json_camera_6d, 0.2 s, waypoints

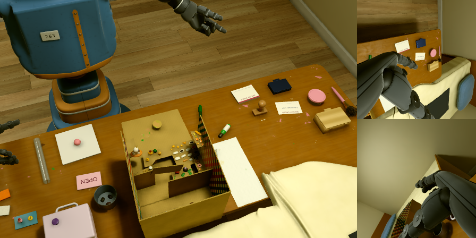R -510 62 1150, 99 -13 -5, 8 83 -54, 96, tips 17 -13 122, 29 106 124, 6 107 125, -18 107 121. L 143 -319 1283, 84 49 -25, -17 -21 -96, 71, tips 17 13 122, 29 -105 124, 6 -44 75, -13 -40 67. Camera 1977, 2 -60 -80
{"right": {"position": [-0.510, 0.062, 1.150], "rotation": [-0.109, -0.535, -0.838, 0.084, 0.835, -0.544], "gripper": 0.096, "thumb": [0.017, -0.013, 0.122], "index": [0.029, 0.106, 0.124], "middle": [0.006, 0.107, 0.125], "ring": [-0.018, 0.107, 0.121]}, "left": {"position": [0.143, -0.319, 1.283], "rotation": [0.521, -0.848, 0.095, -0.170, -0.212, -0.962], "gripper": 0.071, "thumb": [0.017, 0.013, 0.122], "index": [0.029, -0.105, 0.124], "middle": [0.006, -0.044, 0.075], "ring": [-0.013, -0.040, 0.067]}}

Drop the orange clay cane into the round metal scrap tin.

{"right": {"position": [-0.511, 0.062, 1.149], "rotation": [-0.110, -0.535, -0.837, 0.083, 0.835, -0.545], "gripper": 0.096, "thumb": [0.017, -0.013, 0.122], "index": [0.029, 0.106, 0.124], "middle": [0.006, 0.107, 0.125], "ring": [-0.018, 0.107, 0.121]}, "left": {"position": [0.164, -0.301, 1.310], "rotation": [0.261, -0.624, 0.736, 0.111, -0.738, -0.665], "gripper": 0.071, "thumb": [0.017, 0.013, 0.122], "index": [0.029, -0.106, 0.124], "middle": [0.006, -0.044, 0.075], "ring": [-0.013, -0.039, 0.067]}}
